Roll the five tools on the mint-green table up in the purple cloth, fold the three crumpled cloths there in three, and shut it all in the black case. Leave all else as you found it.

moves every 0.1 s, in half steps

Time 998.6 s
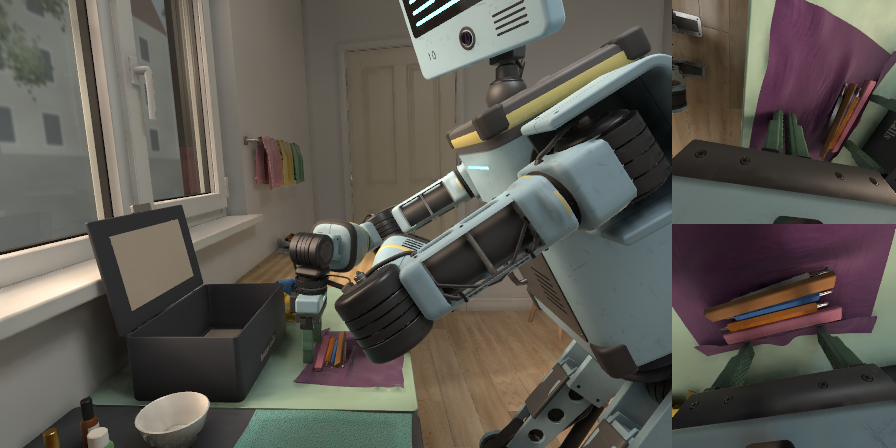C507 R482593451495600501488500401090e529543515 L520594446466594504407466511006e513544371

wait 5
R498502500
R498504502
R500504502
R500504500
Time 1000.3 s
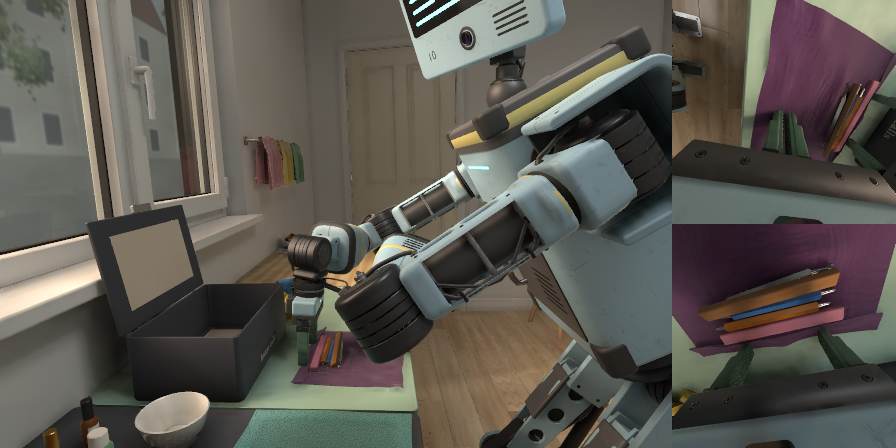C507 R479594452491600501489500401090e528542514 L520594446466594504407466511006e513544371

R474502505500500508500
R476500505500500508500
R476500505502500508500
R478500503502500508500
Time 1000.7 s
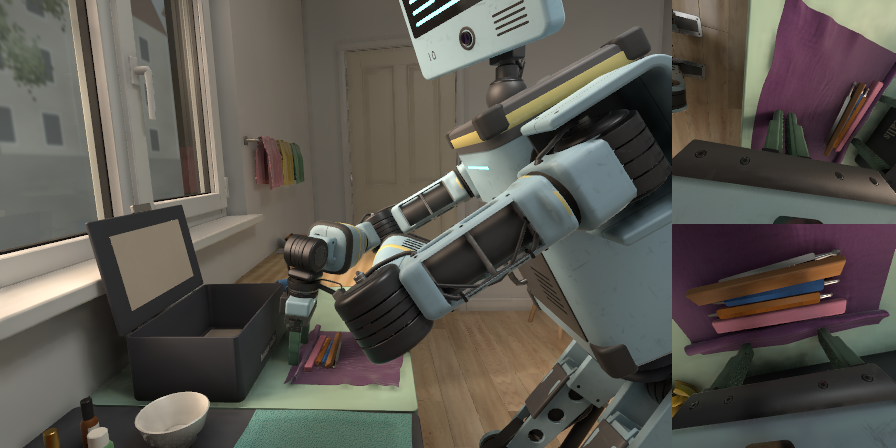C507 R474594452485599502489500401090e528542514 L520594446466594504407466511006e513544371

R482500501500500506500
R486500503500500506500
R490502502
R494502500
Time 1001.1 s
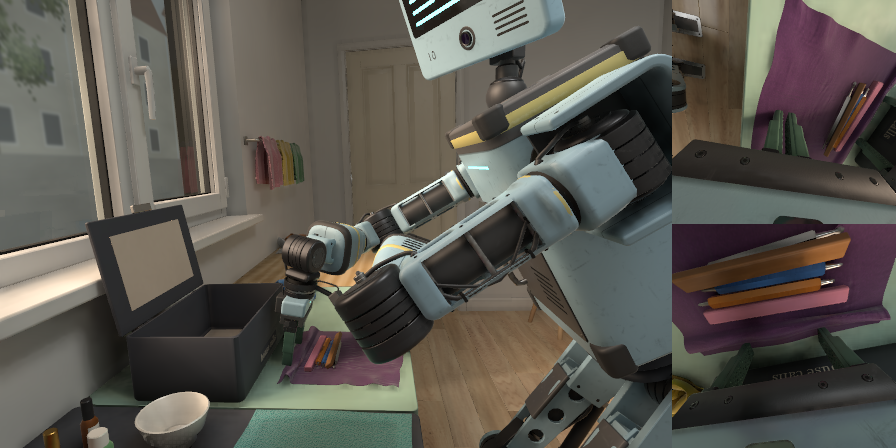C507 R471594453481598502489500401090e528541513 L520594446466594504407466511006e513544371

hold
hold
hold
R498502500500502502500
R494502500502502506500
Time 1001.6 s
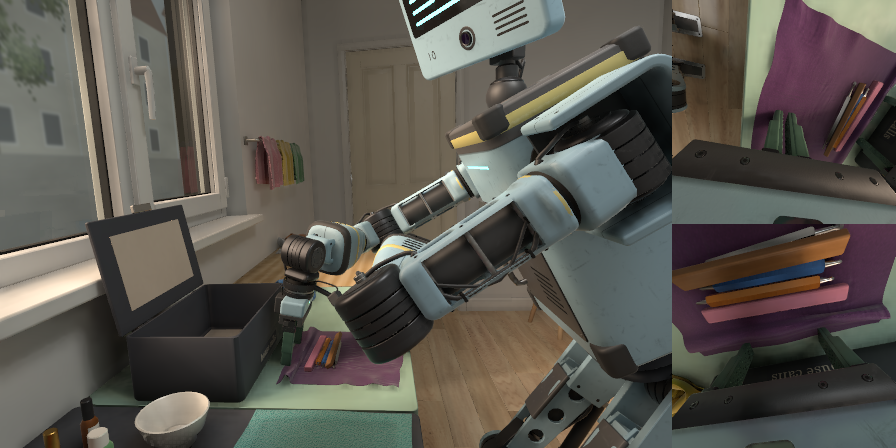C507 R471594453481598502488500401090e528541513 L520594446466594504407466511006e513544371

R490502502502500510500
R488502502502500512500
R488502502502500510500
R488502502502500510500
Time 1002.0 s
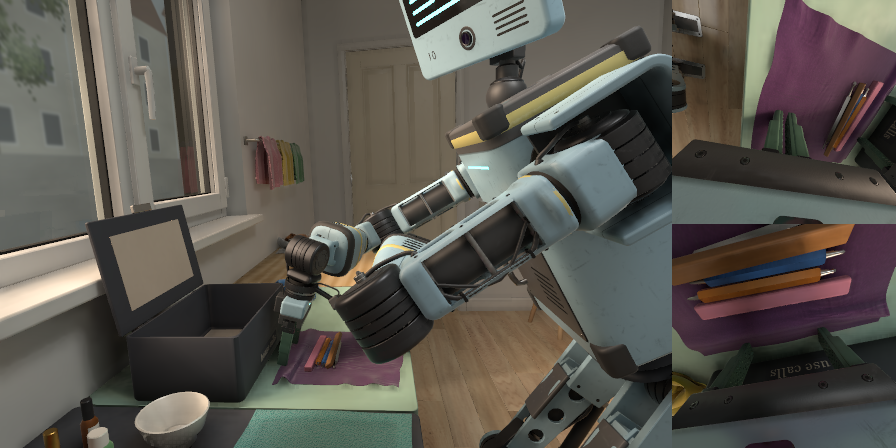C507 R469594453474596503488500401090e528542514 L520594446466594504407466511006e513544371

R490500502502500510500
R494502502
R496502502500500502500
hold
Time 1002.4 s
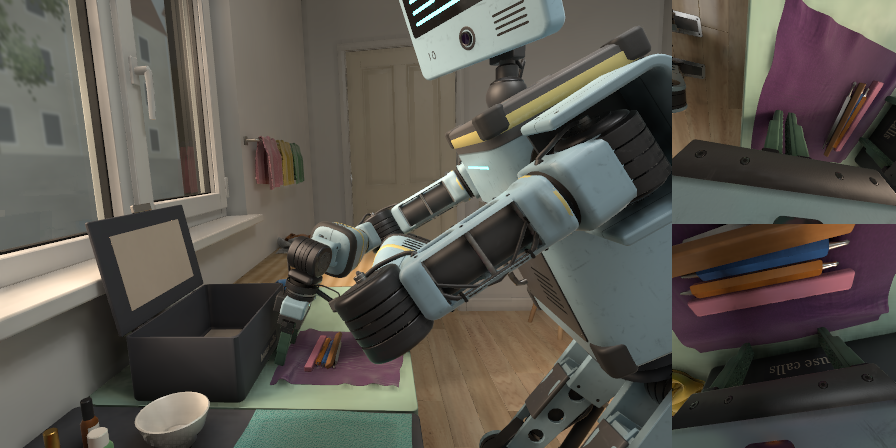C507 R467594453469595504488500401090e528542515 L520594446466594504407466511006e513544371

hold
hold
R500494500502500502496 L500500498
R500486500502500504490 L500492498500500498504
R502478502500500504492 L498482498500500496500
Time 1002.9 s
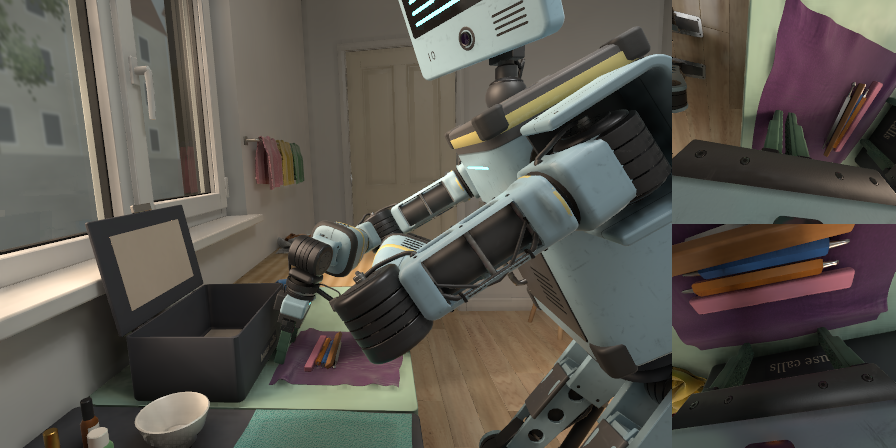C507 R467593453468595504488501401090e528542515 L520594446467594504406466511006e513544371

R504474504500500504481 L498474496500500496512
R506476510 L496474492498500494500
R509478518500500498476 L493476486498500490510
R511482532500500496500 L487478478500500488500
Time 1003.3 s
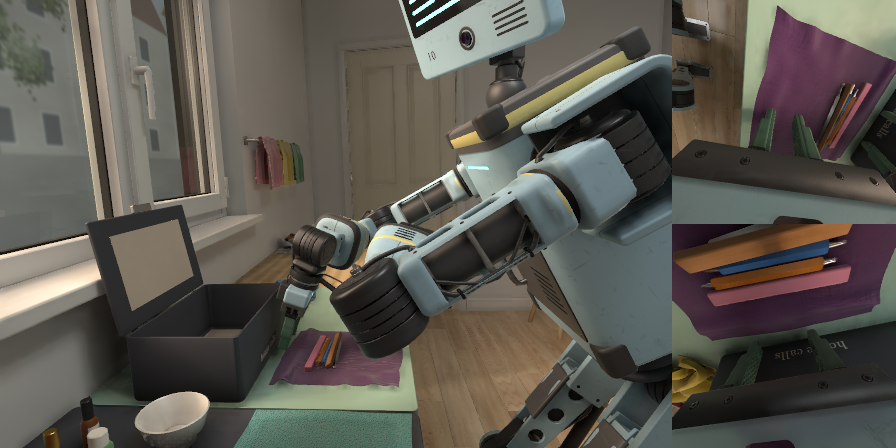C507 R468588455466594504488501401064e528540518 L519589445470595503405470511025e512541369

R512484546500500496487 L483482471500500488511
R514488562500500494500 L477484463500500488500
R515490572500500494491e518490563 L470486455498500488508
R515494574500500496500e522488565 L468488453498500488500
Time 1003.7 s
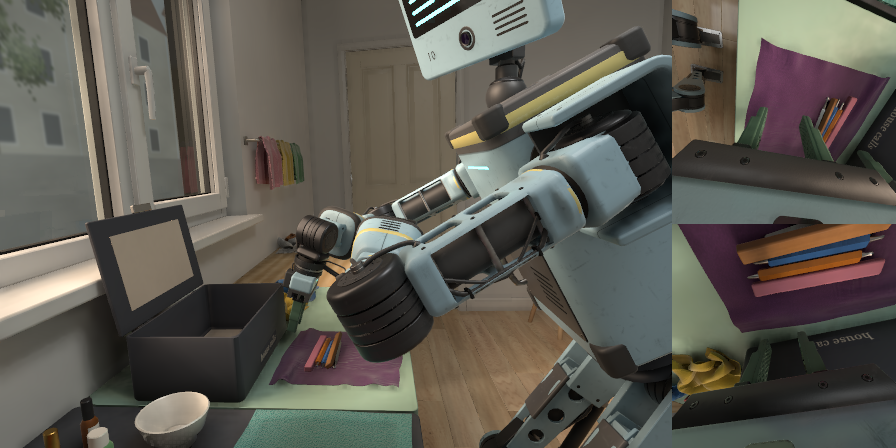C507 R472584468470595504488501401036e531539529 L514584436480598502403480511047e511537359

R513496570500500496496 L472492457500500490503
R510498556 L479496465500500494500
R507500538500500498500 L485498477500500496500
R505500518 L492500488
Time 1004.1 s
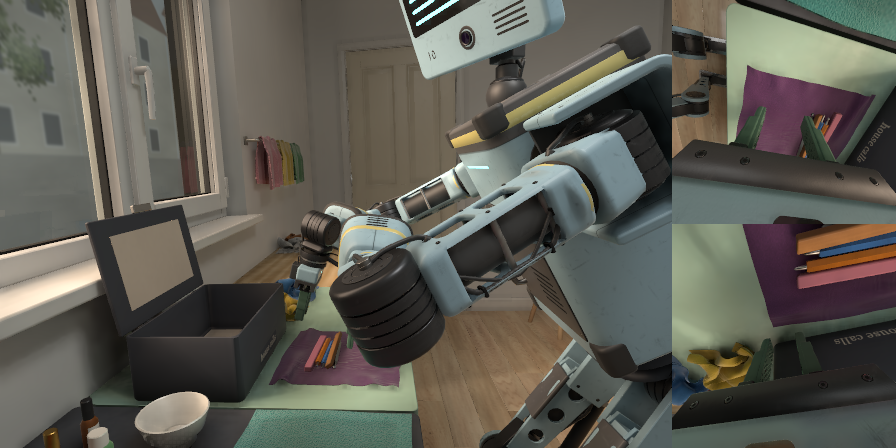C507 R474584479472596504489501401032e536538539 L509583429485599502402485512050e512535351

R500500506
hold
hold
R500498498502494498500 L498500500498504500500
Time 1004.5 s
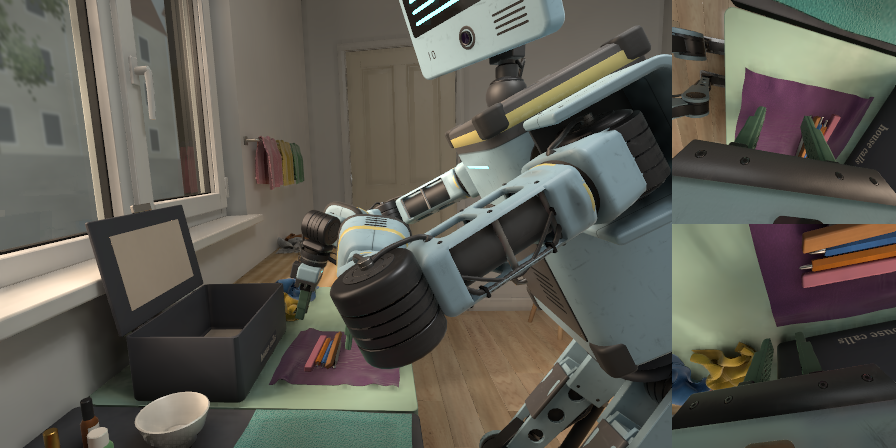C507 R474584480472596504488500401032e536538540 L509583428486599502402486511050e513534350

R502498498504486498500 L494498498498506500497
R502496498506478498500 L490498496498510500500
R502496498506470498500 L486498495498514502500
R502496498508466498500 L484498493498514502500
